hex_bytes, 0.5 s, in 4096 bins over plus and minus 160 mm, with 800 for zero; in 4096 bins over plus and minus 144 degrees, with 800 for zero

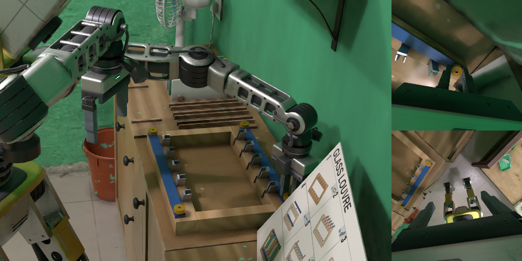R -147 615 1086, 0 100 0, -38 0 -92, 110. L 269 870 1224, 0 100 0, 56 0 -83, 25. Base. Camera 941, 2 50 87, 100 -5 0

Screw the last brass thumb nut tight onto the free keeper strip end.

8008008008008008000007FF8068038047FE577A30800800800
